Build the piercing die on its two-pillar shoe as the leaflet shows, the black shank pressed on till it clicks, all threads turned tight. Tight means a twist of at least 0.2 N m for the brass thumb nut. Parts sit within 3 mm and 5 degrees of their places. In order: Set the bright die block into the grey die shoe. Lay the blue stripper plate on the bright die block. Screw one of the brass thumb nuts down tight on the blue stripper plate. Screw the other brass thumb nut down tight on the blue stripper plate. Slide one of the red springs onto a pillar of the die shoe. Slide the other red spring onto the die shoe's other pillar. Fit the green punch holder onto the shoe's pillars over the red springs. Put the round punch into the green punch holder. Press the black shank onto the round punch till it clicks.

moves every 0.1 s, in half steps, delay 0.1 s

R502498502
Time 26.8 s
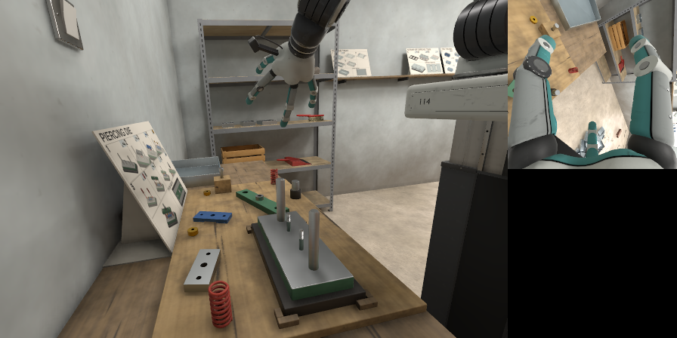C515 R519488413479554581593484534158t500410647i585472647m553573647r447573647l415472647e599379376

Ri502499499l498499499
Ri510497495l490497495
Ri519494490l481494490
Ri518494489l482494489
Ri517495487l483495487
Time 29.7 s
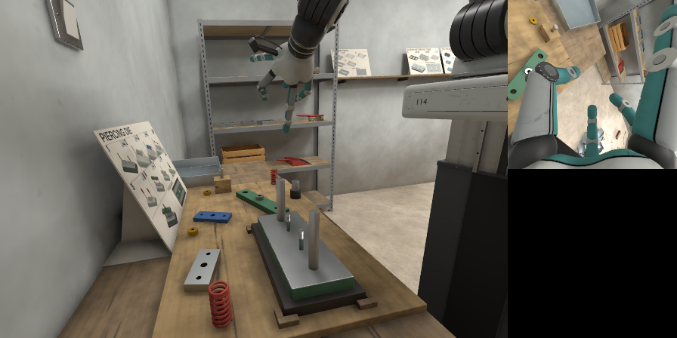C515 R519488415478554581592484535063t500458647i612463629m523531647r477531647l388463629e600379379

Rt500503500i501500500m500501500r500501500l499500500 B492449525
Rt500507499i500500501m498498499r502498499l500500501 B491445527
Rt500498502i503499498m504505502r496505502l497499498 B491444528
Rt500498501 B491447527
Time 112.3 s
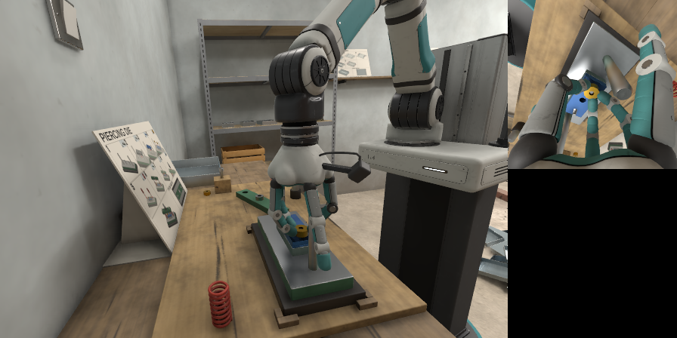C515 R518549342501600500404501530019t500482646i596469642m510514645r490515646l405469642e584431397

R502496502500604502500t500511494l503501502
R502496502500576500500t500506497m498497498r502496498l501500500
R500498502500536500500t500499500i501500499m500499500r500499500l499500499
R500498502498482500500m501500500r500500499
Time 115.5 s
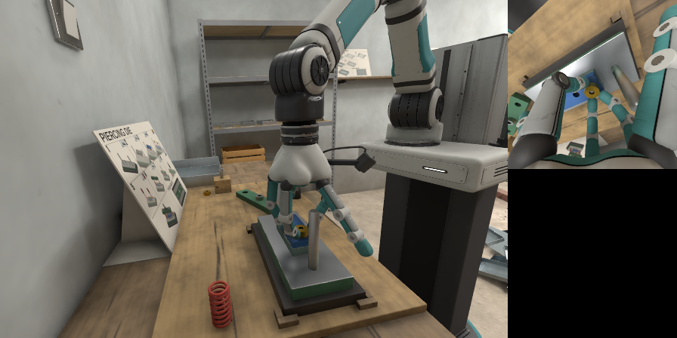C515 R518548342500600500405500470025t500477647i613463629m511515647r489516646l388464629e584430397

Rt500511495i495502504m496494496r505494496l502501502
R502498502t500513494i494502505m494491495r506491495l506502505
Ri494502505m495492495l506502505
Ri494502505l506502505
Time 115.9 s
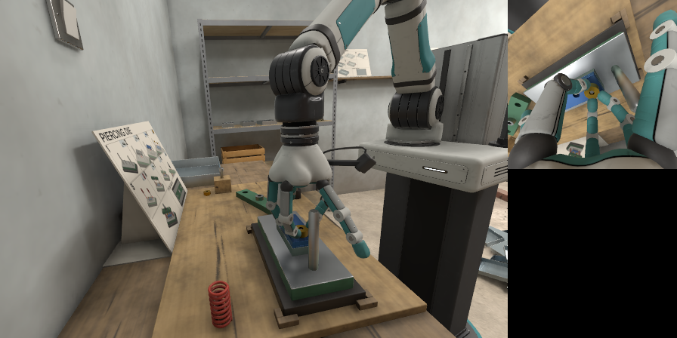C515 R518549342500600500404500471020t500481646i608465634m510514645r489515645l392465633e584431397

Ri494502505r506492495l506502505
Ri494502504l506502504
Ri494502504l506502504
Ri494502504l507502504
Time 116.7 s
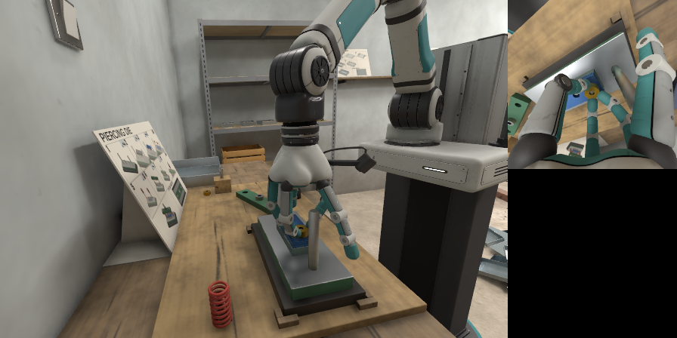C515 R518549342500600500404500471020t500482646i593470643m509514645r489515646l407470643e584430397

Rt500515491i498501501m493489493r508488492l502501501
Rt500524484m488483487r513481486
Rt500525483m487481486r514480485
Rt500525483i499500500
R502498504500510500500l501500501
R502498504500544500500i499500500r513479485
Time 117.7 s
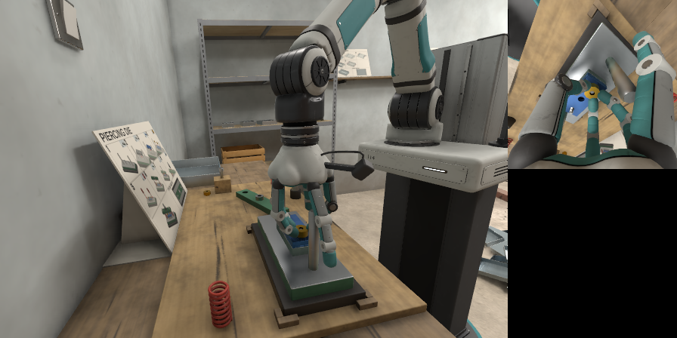C515 R518549342500600500401500515018t500483645i590471645m511512645r491515645l411471645e584430397

R502498500500556500500
R502498500500550500500m482485485r509478485
R502498502500546500500
R502498502500542500500
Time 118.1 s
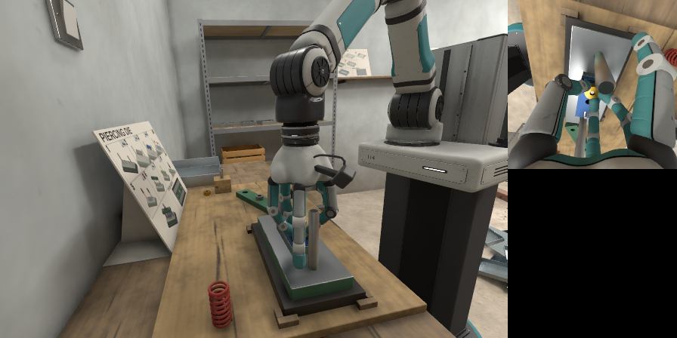C515 R518549342500600500417500555018t500483645i589471645m512511645r493516645l411471645e584430397

R502498502500534500500m480486485
R500498502500518500500
hold
Rt501524483m478487485r507476485
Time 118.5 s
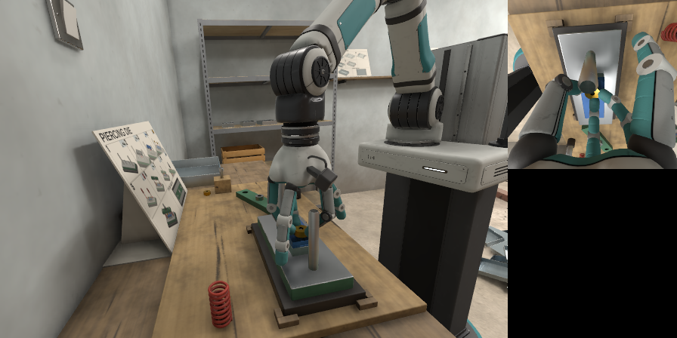C515 R519549342500600500432500573018t500483645i589471645m513511645r493516645l411471645e584430397

hold
Rt501516490m488489491r507485491
R502498502500496500500t500504498m497498498r501496498
R502498502500490500500t500499500m501500500r500501500
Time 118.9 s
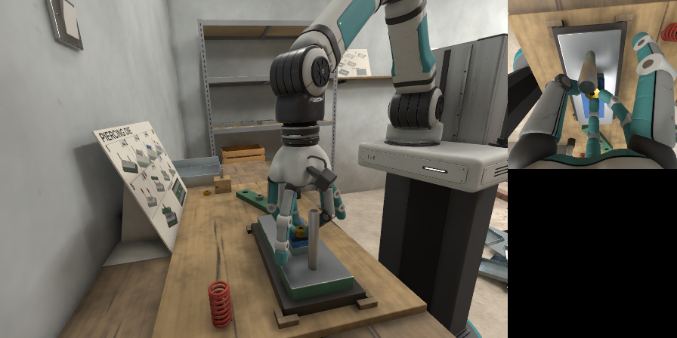C515 R518549342500600500432500573018t500483645i589471645m513511645r493516645l411471645e584431397

R502498500498484500500m500501500
R500498502498476500500t500499500r499500500
R500498502500460500500m500500499
R500498502500442500500t500496500i503499499m502504500r498502500l497499499
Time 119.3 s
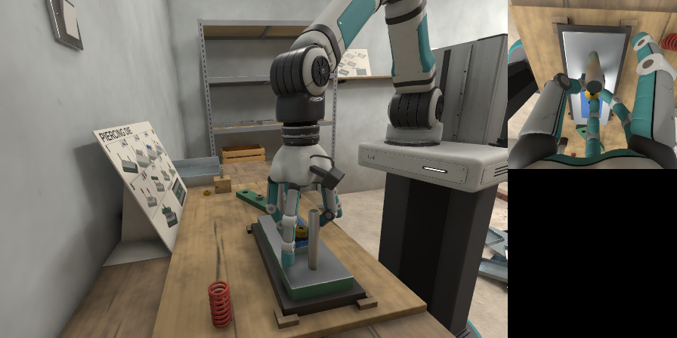C515 R519549342500600500423500564023t500481645i589471645m514513646r492518646l411471645e584430397

R502498502500420500500t500492500i511497495m504508500r494505500l489496493
R502498504500406500500t500493501i513496492m503508501r493505500l487496492
R502498502500400500500i513496492m501506501r495503501l487496492
R500498502500412500500t500502501i515495488m497500501r500497501l485495489
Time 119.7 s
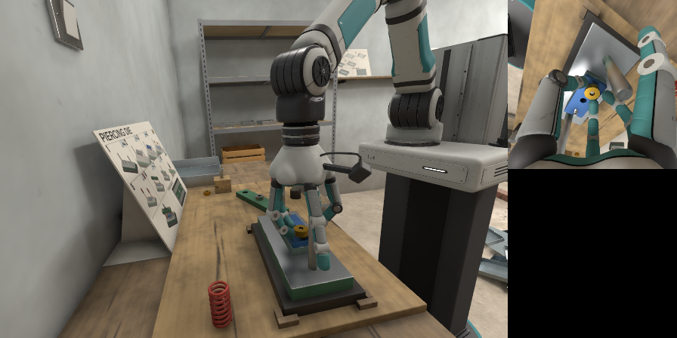C515 R519549342500600500401500512035t500474646i597468641m517519646r487521646l402468640e584430397

R500498502500450500500t500506501m495496501r504493501
R500498504500484500500t500509500m494492500r506491500
Rt500506500m497496500r503495500
Rt500506500m496495500r503495500
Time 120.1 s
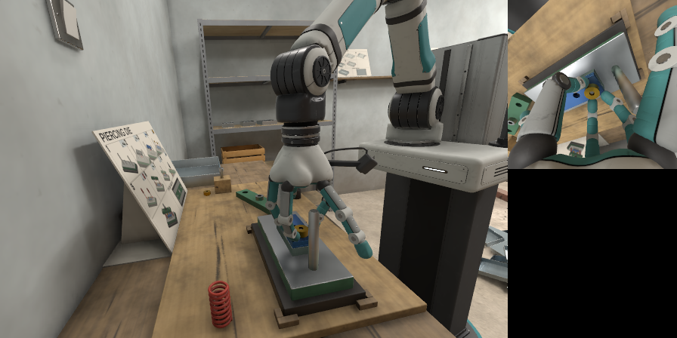C515 R518549342500600501404500471026t500479647i612464630m513517647r488517647l388464630e584430397

R502498502498500500500t500503498m498498499r502497498
Rt500514492i499500502m493490493r508488492l503501503
Rt500523484i497501503m488483486r514481485l506502505
Rt500524484i494502505m487482486r515480485l506502505
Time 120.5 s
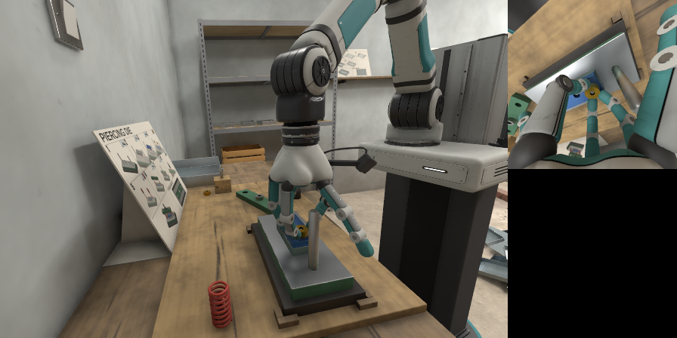C515 R518549342500600500404500471020t500482646i613463629m510515647r489515647l388463630e584430397

Rt500520488i494502505m490486490r513484488l506502505
R500496502500502500500t500521486i494502505m489484488r514482486l506502505
R500496502500510500500t500524483i494502505m487482486r516480484l506502505
R500496502500516500500t500526482i494502504m486481485r517479483l506502504
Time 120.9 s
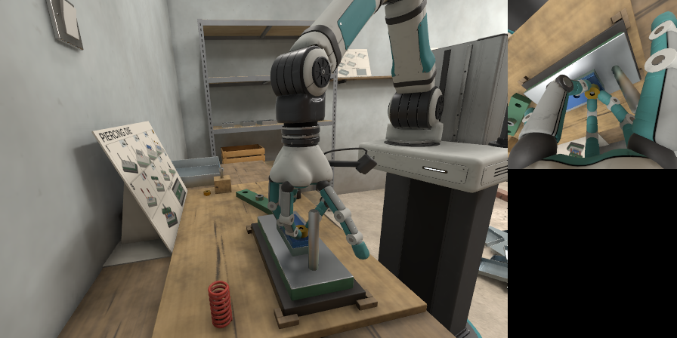C515 R519549342500600500404500471018t500483646i606465635m510514646r489514647l395466636e584430397

R502496502500520500500t500525482i494502504
R502496502500522500500t500520488i494502504m488486490r512483488l503501502
R502496500500520500500t500519488i493502504m488487490r511484488l505502503
R500496500500520500500t500521486i493502504m485486488r511481487
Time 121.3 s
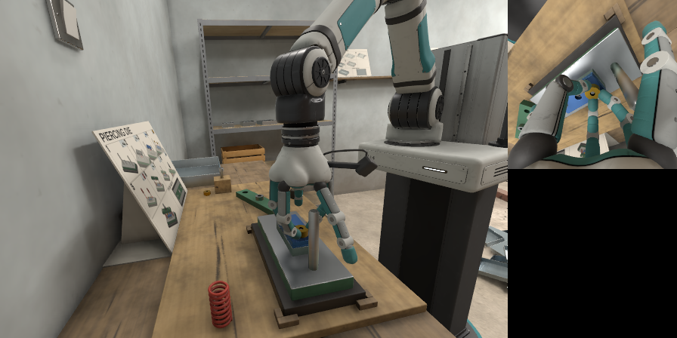C515 R519549342500600500401500485018t500483646i599468640m512513646r491515646l401468641e584430397

R500496500500522500500t500524483i493502504m483484485r512479484l503501502
R500496500498522500500t500525482i495502503m482483484r513477483l502501501
R500496502498520500500m481484484r512477483
R500496502500520500500
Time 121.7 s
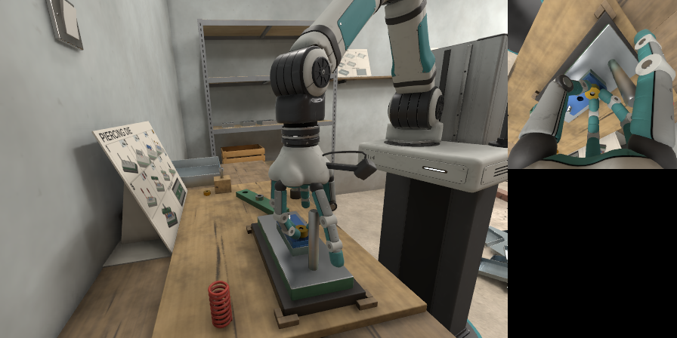C515 R519549342500600500400500501018t500483645i591470644m513512646r493516646l406469643e584431397

R500496500500522500500m479485484r510476483l501500500
R500496500500522500500
R500496500500522500500r509475484l502501501
R500496500498522500500t501525483m478486485l503501501
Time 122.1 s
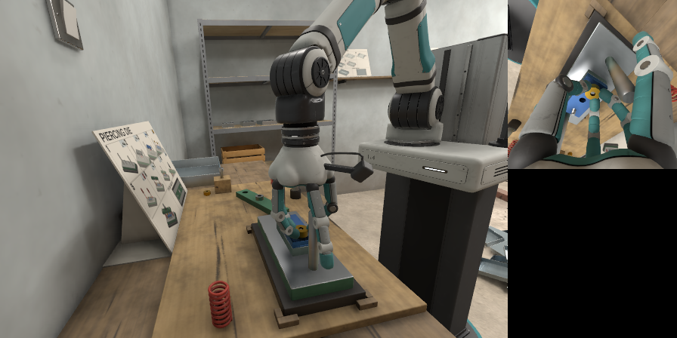C515 R519549342501600500401501515018t500484645i590471645m514511646r494516646l408470644e584431397

R500496500498524502500
R500496502500520502500t501525483m477487484r508474483
R500496500500512500500
hold
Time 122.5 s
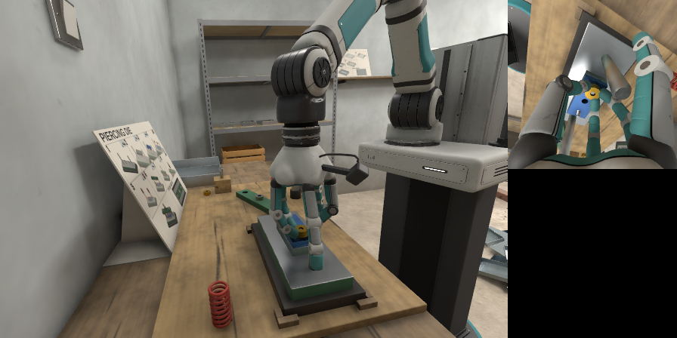C515 R519549342500600500404500530018t500484645i590471645m514511646r494516646l411471645e584430397

hold
R500496502500496500500t501517490m485489490r508484490
R500496502500492500500t500504498m496498498r501495498
R500496502498490500500t500499500m500501500r499500500
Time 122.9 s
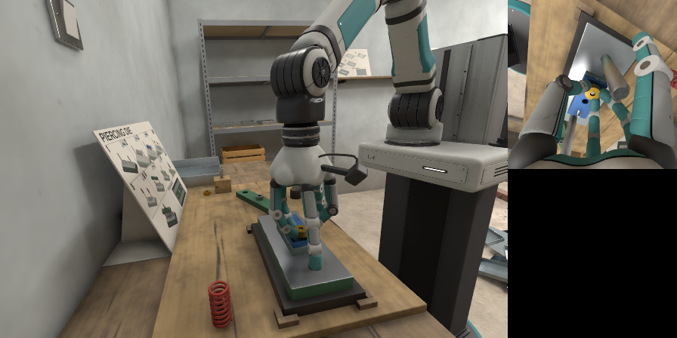C515 R519549342500600500404500529019t500483645i590471645m514511646r494516646l411471645e584431397

R500496502498488500500r499500500
R500496502500488500500t500500499m500501499r500500499
R500498502500488500500t500500499r500500499
R502498502500492500500t500497499m502503500r498503499
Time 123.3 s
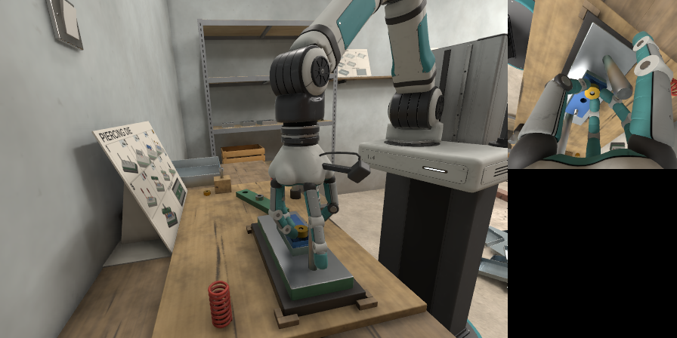C515 R519549342500600500402500521023t500481646i590471645m515513646r492518647l411471645e584430397

Rt500492500i510497495m503507501r493506500l490497495
Rt500492501i513496492m502508501r493505500l487496492
Rt500495501i516495489r494502501l487496492
R500494502i514496490l488496491
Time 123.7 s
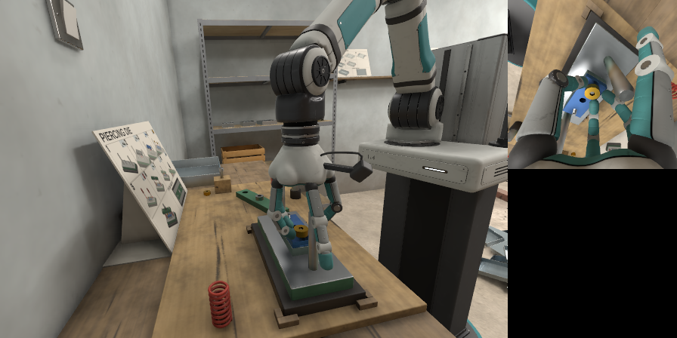C515 R519549342500600500402500517035t500474646i597468641m517518646r487522646l403469641e584430397

R500470502i510497492m500502500l491497493
R498442508t500501500i507498494m499501500r500499500l491497493
R483422533498500502500t500503499i502499498m497498499r502497499l495498496
R464418563496500506500t500501500i502499498m499500500r500499500l497499497
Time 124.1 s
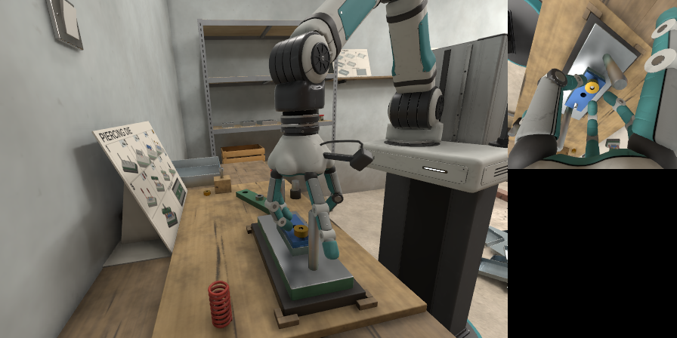C515 R518543343500600500402500518039t500473646i611464631m517522646r484522647l390465632e586429399

R449434590489498518500t500503499i500499500m498498499r502497499l500499500
R441456604481496535500t500499501i501500499m500501501r499500500l499500499
R439474612479498549500
R439486614482498557500m501501501
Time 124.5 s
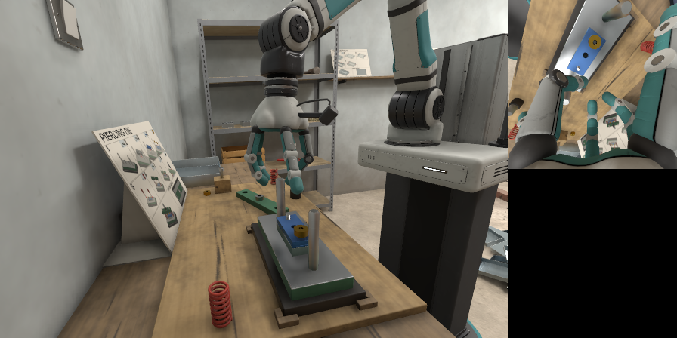C515 R508529360486599491402488517034t500475646i613463629m515521646r485520646l387463629e594421412

R437496612488498558500i503499497r500501500l497499497
R437500612494498556500l496498496
R435502612503500544500
R433504612513502530500i502499498l497499497
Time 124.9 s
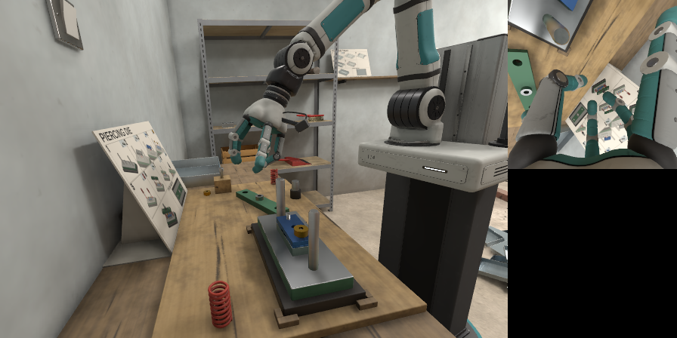C515 R493527383448584481415451518037t500473647i611464631m516522647r484521646l389464631e605417423

R431510612516502516500
R431518612518500503500
R429524612520500489500
R431530610519500475500
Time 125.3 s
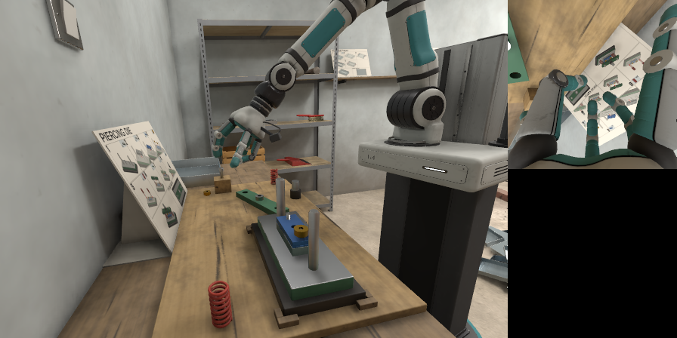C515 R478529407438578490422439512037t500473647i613463629m516522647r485521646l388464630e597419426

R435536602517500461500
R439542594513500452500
R446548582509498452500
R454554569505498454500
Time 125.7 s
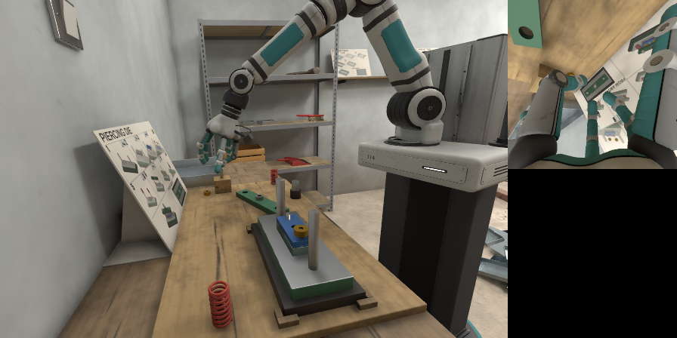C515 R464537430461592499408461505037t500473647i613463629m516522647r485521646l388464630e577428430

R460558559503498458500
R467568549501498464500
R479572535499498472500
R491560518500498484500
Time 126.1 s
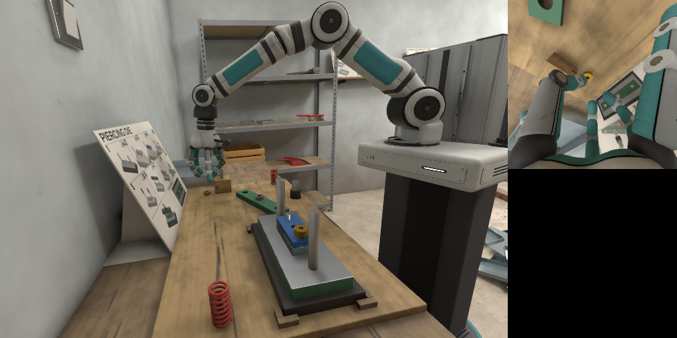C515 R456551443492600500400492503037t500473647i613463629m516522647r485521646l388464630e554447435

R498540504500500494500
R502518500
hold
hold
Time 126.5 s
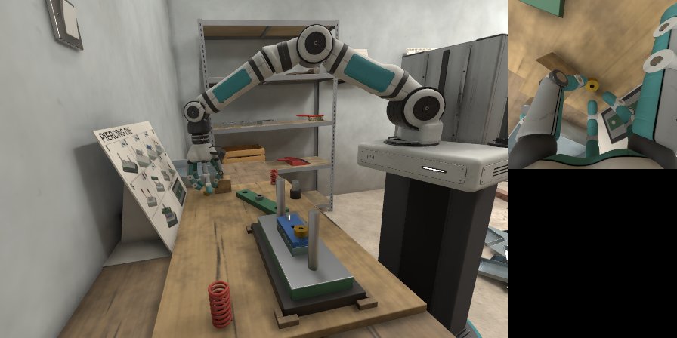C515 R455561446501600500400501502037t500473647i613463629m516522647r485521646l388464630e547457437

hold
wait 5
R502498498
Rt500500499
hold
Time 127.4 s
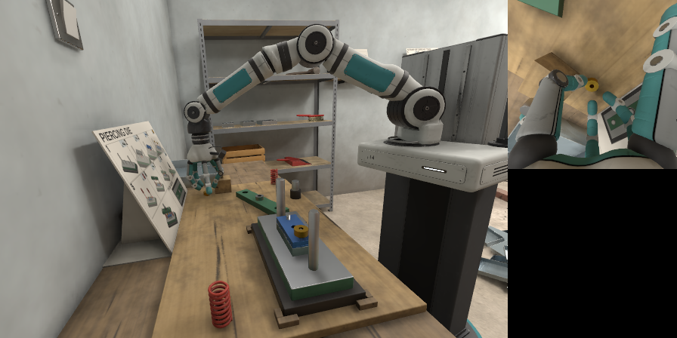C515 R455561445500600500400500502037t500473647i613463629m516522647r485521646l388464630e548456437

hold
Rt500500501
R502500500t500500501
R502512502
R504526502500498500500
R502528502
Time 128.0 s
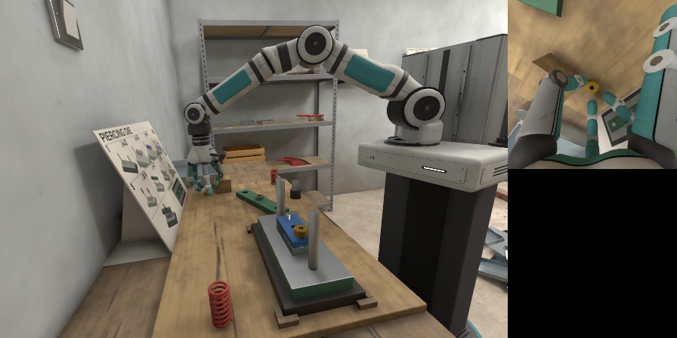C515 R455563446500600500400500502037t500473647i613463629m516522647r485521646l388464630e547457437

R502520500
R502510500
hold
hold
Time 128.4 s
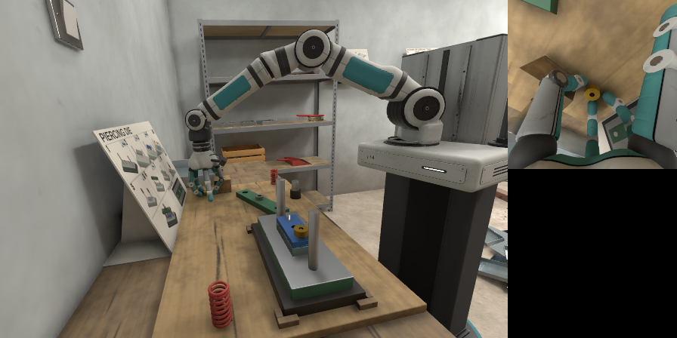C515 R455567446500600500400500502037t500473647i613463629m516522647r485521646l388464630e546459437

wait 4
Rt500504500m498497500r502498501l499500499
Rt500506500m497496500r502496500
Rt500506500m497495500r503496500
Rt500506500m497495500r503495500l498499498
Rm497496500r503496500
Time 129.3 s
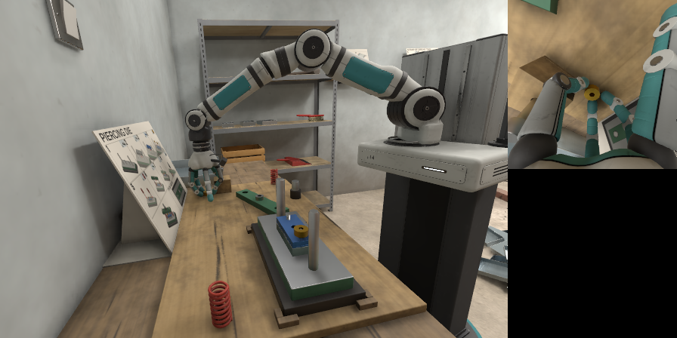C515 R455567446500600500400500502028t500479647i613463629m513518647r486518647l389464631e546459437

Rt500504498i499500501m498497498r502498498l498499498
R502484500t500501499m499498499r502498499
R504458498t500501499
R510424492t500502499r501499499
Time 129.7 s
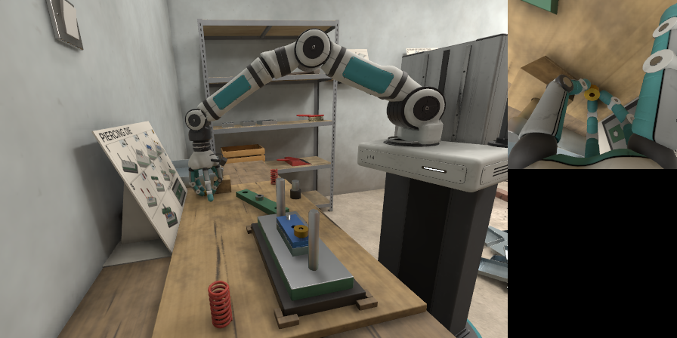C515 R455566446500600500400500502022t500481647i613463629m511515646r488516646l388464630e546459437

R517396479t500508496i498501501m496495497r503495497l501500501
R525390467500494510500t500512494i495502504m493492495r506492495l505502504
R531404459503486524500t500510495i494502505m494493495r505493496l508503507
R537416457503480532500i494502505l506502505
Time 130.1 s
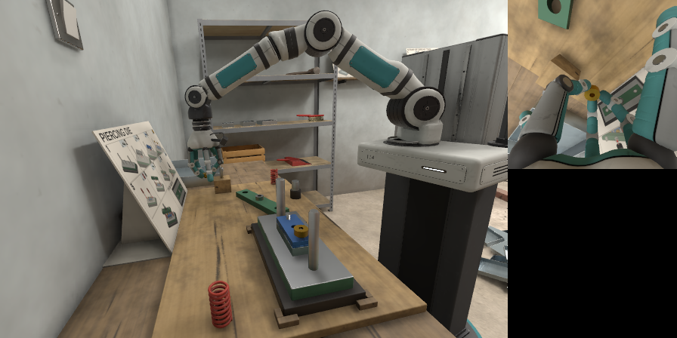C515 R458546441497600500400497500020t500483646i610464632m511515646r489515646l390464631e555447434

R541426453503476538500t500508496i494502505m495493496l506502505
R542438449505474546500t500509495i494502505r506493495l506502505
R546444445506474550500t500511494i494502504m494492495r507492495l506502504
R556444432508468554500t500512493i494502504m493491494r507491494l503501502
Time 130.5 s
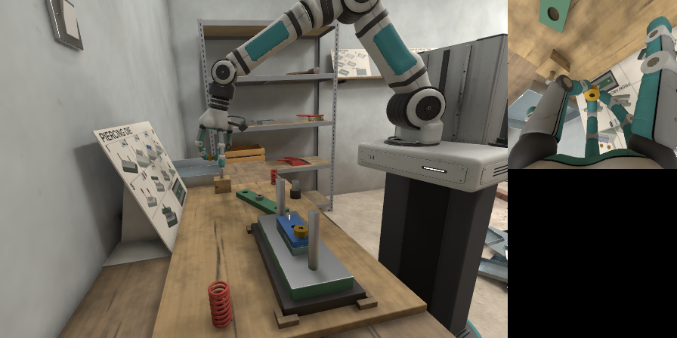C515 R465531431468595501407468482020t500483646i603467637m511514646r489515646l397467638e577427430

R564448420510464556500i494502504
R569456412511460544500i494502504m492490493r507491494
R571464406513456530500t500513493r508490494
R571476402515456518500i498501501m492489493r508490493
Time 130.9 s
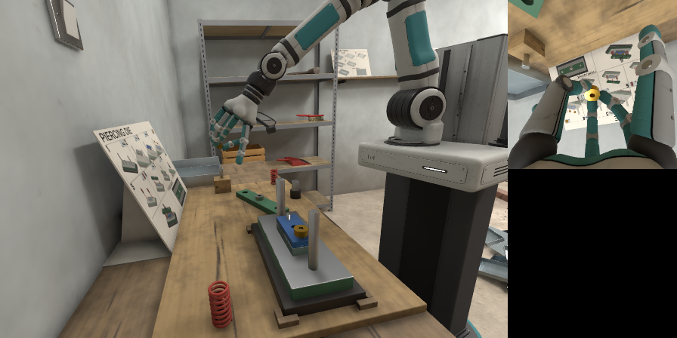C515 R477519414436576494433440457019t500483646i596469642m511514646r489515646l403469642e603417427

R573484400518456505500
R573492396522456485500
R571496396523456469500t500514492i499500500
R565496398527458455500
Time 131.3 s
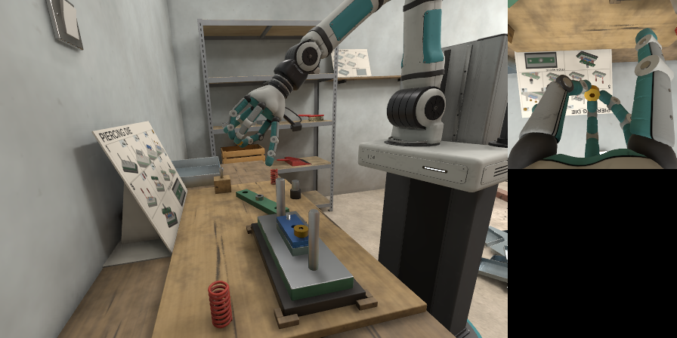C515 R493515392436575483454445430019t500483646i593470644m511514646r489515645l403469642e616415427

R561500402528460445500i498500501
R559514404530462439500i497501501
R555534410530466441500
R544566429527472451500
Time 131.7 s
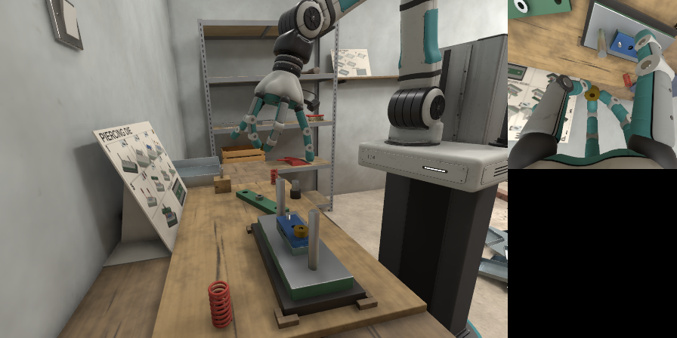C515 R508517370473595487464478409019t500483646i591470644m511514646r489515645l403469642e607417422

R531592451521480465500
R517598477509488482500
R506586496502496494500t500509495i499500500m494493495r506494496
R502560506t500510495m493493495r506493496
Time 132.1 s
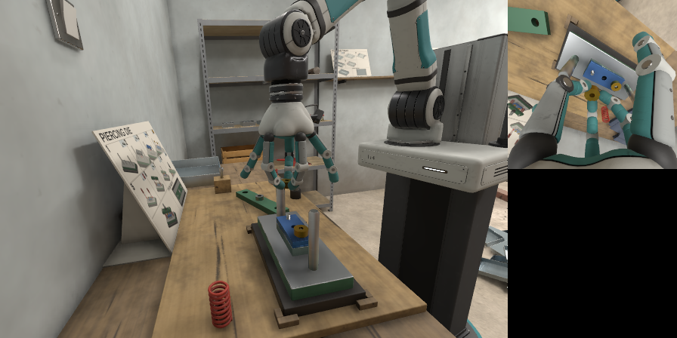C515 R515535358500600501476500403019t500483646i589471645m511514646r489515645l403469642e590424408

R500538504t500512494m492492494r507492495
R500516502t500513492i501500500m491490493r508490493
Rt500509495m494493495r506493495l497499498
R502498504m494493496r506494496
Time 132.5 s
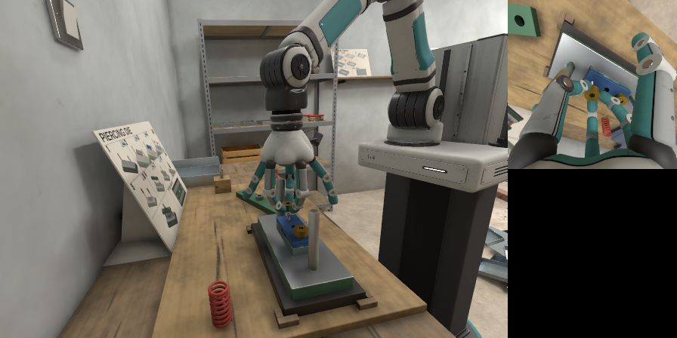C515 R515545359500600500476500403019t500483646i589471645m510514646r489515646l403469642e586426406

hold
Rm494492495
R500498502
hold
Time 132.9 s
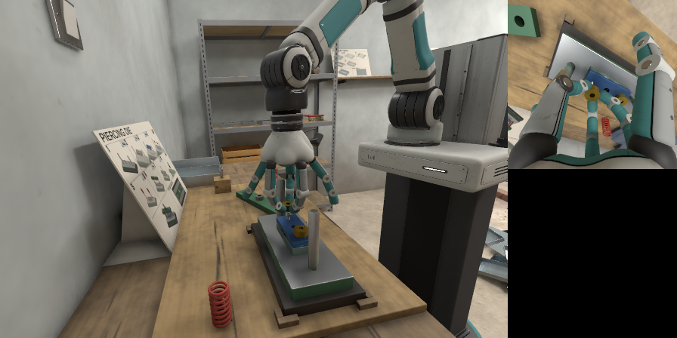C515 R516545359500600500476500403020t500483646i589471645m511515646r489515646l402468641e587426406

hold
hold
hold
R500498504
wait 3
R502504504
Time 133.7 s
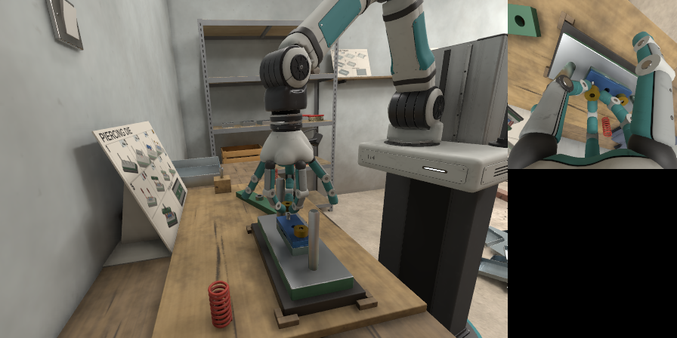C515 R515545359500600500476500403020t500483646i589471645m511514646r489515646l402468641e586426406

R502508504
R500508504
R500506504
R502510502
